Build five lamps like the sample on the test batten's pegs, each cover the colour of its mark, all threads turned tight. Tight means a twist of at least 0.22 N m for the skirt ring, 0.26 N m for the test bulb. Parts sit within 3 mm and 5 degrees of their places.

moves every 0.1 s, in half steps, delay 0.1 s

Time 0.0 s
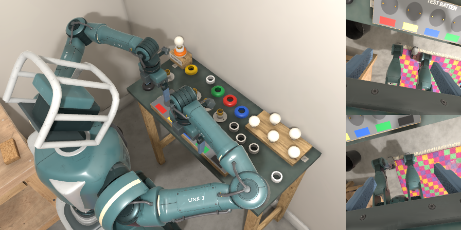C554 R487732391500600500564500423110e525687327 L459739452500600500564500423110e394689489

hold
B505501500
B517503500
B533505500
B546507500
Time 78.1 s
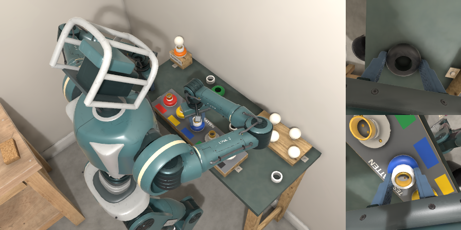C554 R493785445499600500402499480039e542721388 L437799513500600500564500423062e370712513

R501502498498620499500e497512500
R501502498500620500500
R501502498500620500500
R501502498498618499500
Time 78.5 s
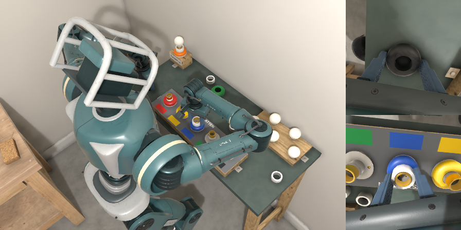C554 R493785445499600500422499562039e542725387 L437799513500600500564500423062e370712513

R501502498498618499500
R500502497498614499500
R500502497500594500500
R500502497500566500500
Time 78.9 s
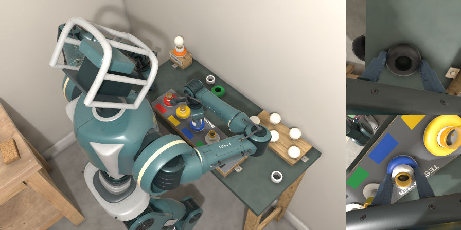C554 R494786445500600500504500600039e541730386 L437799513500600500564500423062e370712513

R501502498498542499500
R501502498497528500500
hold
R498500499500508500500
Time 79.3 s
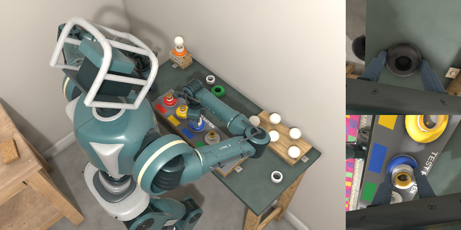C554 R494786445500600500530500595040e540732386 L437799513500600500564500423062e370712513

hold
hold
R498500499500502500511
hold
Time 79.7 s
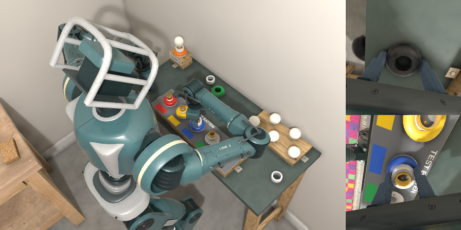C554 R494786445500600500531500595039e540732386 L437799513500600500564500423062e370712513

R500500500
hold
R502496501 L500496500
R500480500500492500500 L500480500
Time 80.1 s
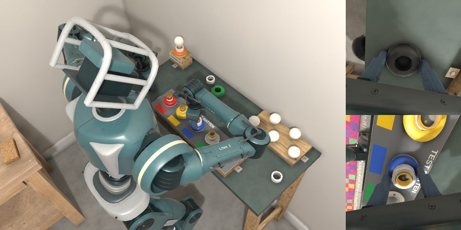C554 R494786445500600500532500595050e540732386 L437799513500600500564500423062e370712513

R503460497500482500500 L503460497
R518452476500460500500 L509438489
R540456452499440502500 L519422477
R558468431499426502500 L537424455
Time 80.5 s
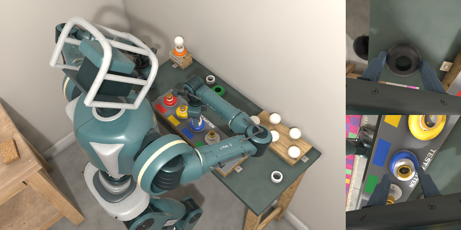C554 R496778442500600500512500599050e544726380 L439789511500600500564500423062e368710512

R567478420500420500500 L552436437e550484524
R568484416500420500500 L564458423e574484527
R569486414499420502500 L569476417e596486528
R569486414497418500500 L569490414
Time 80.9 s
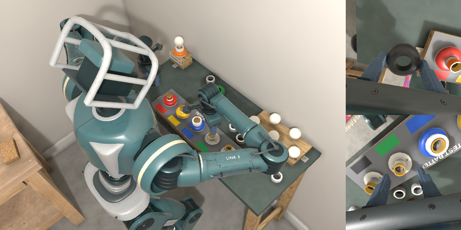C554 R509773427500600501463499593050e550721363 L448778500500600500564500423062e377707516

R570484415498418499500 L570494413
R569484417500418500500 L570498413
R569486414499418502500 L572498414
R569486414499418502500 L572498414e621496489
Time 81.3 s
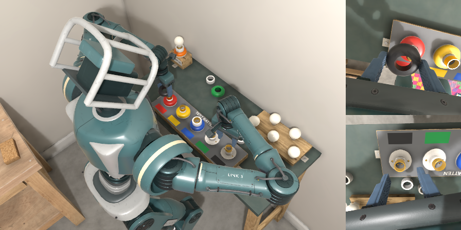C554 R525770407500600500413499550050e548715332 L465776479499600500564501423062e408707520

R570486415500418500500 L570498413
R569486417500418500500 L572496414
R569486414498418499500 L572496414
R569484414498418499500 L570498413
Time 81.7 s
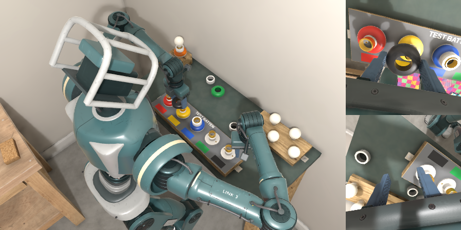C554 R540767389499600500400499493050e539711311 L480776461499600500564501423062e433707513

R570484415500418500500 L570498413498500499500
R569486417500418500500 L572498414
R568486416500418500500 L572496414
R565486419498420499500 L570496413
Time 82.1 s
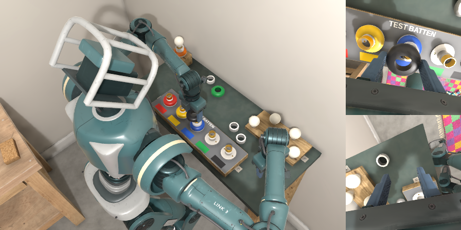C554 R555764371499600500421500438050e528708299 L496775442499600500564500423062e454709499

R560488425498426499500 L569498414
R550490440500440500500 L570498415
R536492457500458500500 L570498415
R519496477498476499500 L568498419
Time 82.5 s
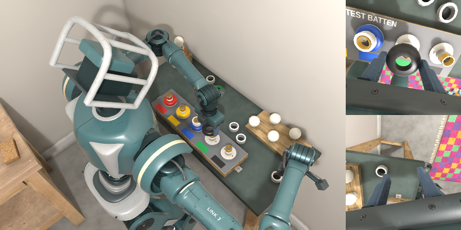C554 R566761358499600500456500410050e524707295 L509775426499600500564500423062e465710486

L563500425
L546512445
L527524468
L512520489
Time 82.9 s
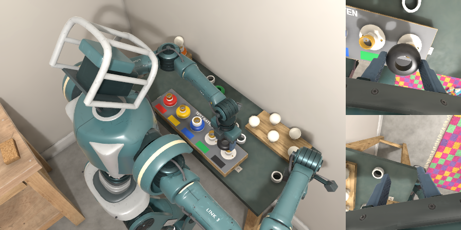C554 R569761355500600500465500406050e524706294 L522776409500600500564500423062e475712466

L504508498
hold
hold
hold
L502502504
